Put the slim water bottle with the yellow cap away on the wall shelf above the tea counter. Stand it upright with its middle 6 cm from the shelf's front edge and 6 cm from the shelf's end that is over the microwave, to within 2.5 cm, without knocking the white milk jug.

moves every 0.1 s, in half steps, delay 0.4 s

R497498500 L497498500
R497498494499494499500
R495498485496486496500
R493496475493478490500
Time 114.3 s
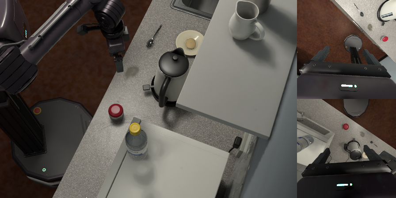C564 R470777423500600500478500598110e415709371 L446778533500600500522500402110e374709557

R493494466491470489500e469488495
R492494462488466489500e465486497
R492494462485466489500 L496500499
R494494462485466489500e467490494
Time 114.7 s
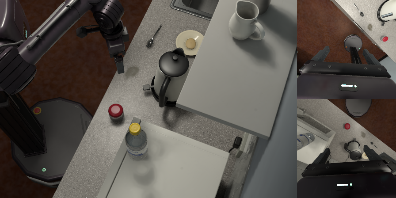C564 R470777421502600498471503596110e414709371 L446778533500600500522500402110e374709556

R496494463487466491500e460490496
R494494462487466491500e463494490
R493494463485466489500
R492496462485466489500
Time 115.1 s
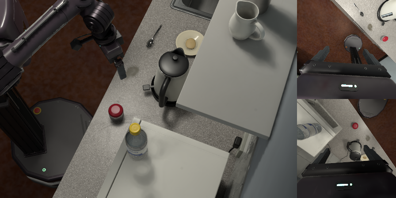C564 R469776413512599490449515585110e406707368 L446778533500600500521500402110e374709557

R493496461486468492500
R494494462486468492500
R494496462484468491500
R494496462483466492500
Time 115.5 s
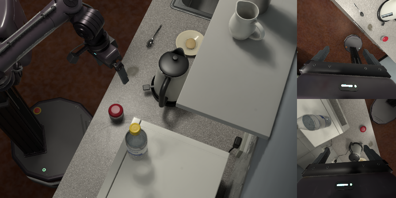C564 R468775404523596485430527566110e397706365 L446778533500600500521500402110e374709557

R493496463483466492500
R493496463484468491500e461518477
R493496463484468491500e451514485
R493496466484466491500e455520480
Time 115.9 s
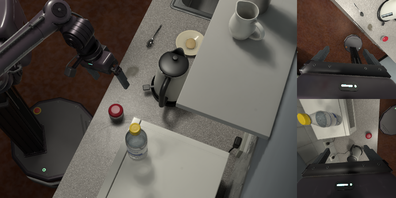C564 R467775395535592481417539539110e388710358 L446778533500600500521500402110e374709557

R493496466484466491500
R495498465484468491500
R495500465484468491500
R496500466484468491500e460540476
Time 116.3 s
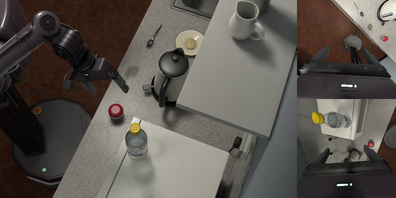C564 R467774388544587480413548515110e380713354 L446778533500600500521500402110e374709557

R496498466484468491500e446534488
R493498469483468489500e449542485
R492500471483468489500e455554480
R495500470483468489500e465564476
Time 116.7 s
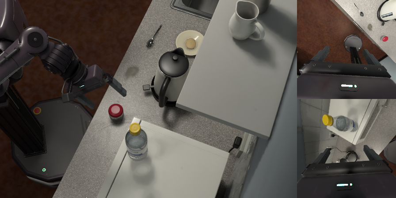C564 R466774380555582483417554487110e372723346 L446778533500600500521500402110e374709557

R496500469484468488500e463568481
R496504472484468488500e459566489
R495504473483470486500e464570491
R495502473483470486500e469570495
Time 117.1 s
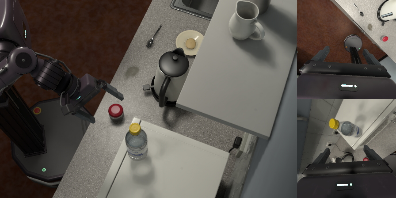C564 R466774373565575488428556460110e360733342 L446778533500600500521500402110e374709557

R495502473483470486500e473576497
R495504476481470485500e476578499
R496504477481470485500e483578501
R496504477481472485500e489582503
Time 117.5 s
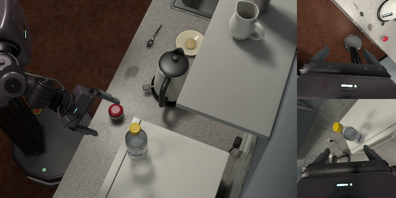C564 R465775367574567496446556438110e351749338 L446778533500600500521500402110e374709556

R497506480481472482500e493582507 Le501500499
R498504479480474481500e495580511
R498506482480474481500e503574514
R495510485480474481500e496564519
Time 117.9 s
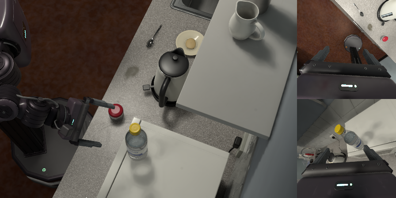C564 R465776361581558506469551420110e345766339 L446778533500600500521500402110e374709556

R497506486480474481500e489544520
R497506486480476481500
R497504486481480482500
R495504490485484486500
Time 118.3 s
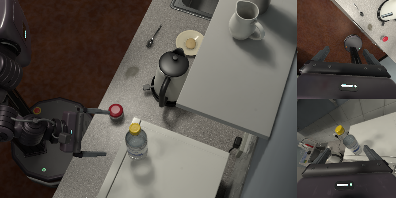C564 R465778356587547517496540408110e343788342 L446778533500600500521500402110e374709556

R497502494488490489500
R497500497493494493500
hold
hold
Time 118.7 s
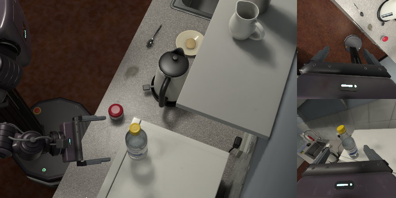C564 R465780353589539524514527405110e341792346 L446778533500600500521500402110e374709556

hold
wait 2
R494496503
R493496504
hold
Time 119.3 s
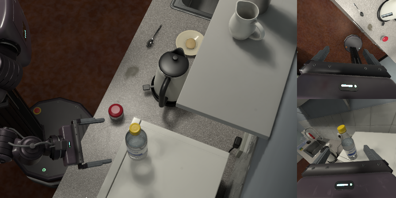C564 R465780352589536526519523404110e340793347 L446778533500600500521500402110e374709556

R497498503
hold
hold
R504506504498496496500
R514514505494494492500
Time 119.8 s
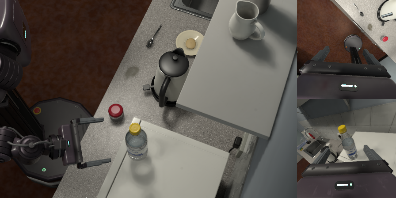C564 R465780352589536526519523404110e339793347 L446778533500600500521500402110e374709556

R526524508491490486500
R536532512488488481500
R547538514485486478500e523524496
R556542519485484478492e532522489
R560536523489486482500e540514480
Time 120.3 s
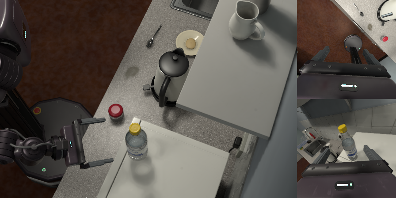C564 R467782353590534528522520404110e340794347 L446778533500600500521500402110e374709556

R560528523491492486475e544506476
R552516524494496492500e543500477
R539506520500498497465e538498480
R526502516500500500500e529496483
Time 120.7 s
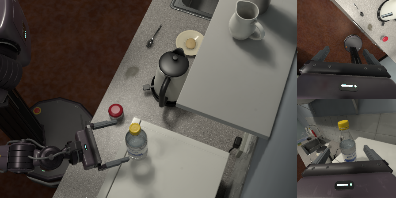C564 R480791356591522536536505407110e347799345 L446778533500600500521500402110e374709556

R517500511e521498489
L496498502
hold
hold
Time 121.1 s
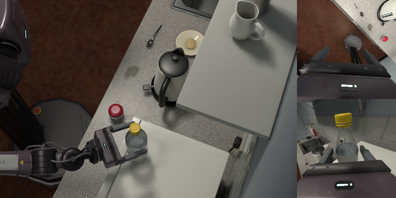C564 R490795360590519538539500408079e353799341 L447778533500600500521500402110e374709556

R497498503500500500496
hold
hold
hold
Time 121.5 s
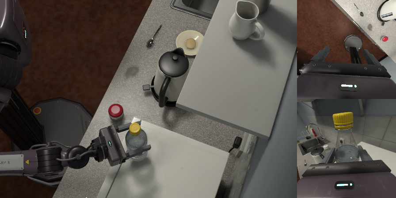C564 R493795361591519538539500408073e356799340 L446778533500600500521500402110e374709556

R496496502500500500496
hold
R496496502500500500496
hold
R497498503500500500496
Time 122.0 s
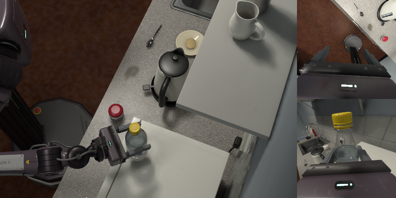C564 R493795361590519538539500408069e356799340 L446778533500600500521500402110e374709556

hold
R497498503500500500496
hold
hold
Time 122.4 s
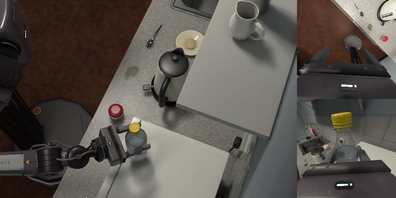C564 R493795361590519538539500408065e356799340 L446778533500600500521500402110e374709556

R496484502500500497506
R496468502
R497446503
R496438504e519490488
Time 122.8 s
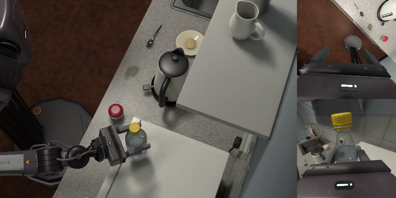C564 R493795361590519538539500408064e356799340 L446778533500600500521500402110e374709556

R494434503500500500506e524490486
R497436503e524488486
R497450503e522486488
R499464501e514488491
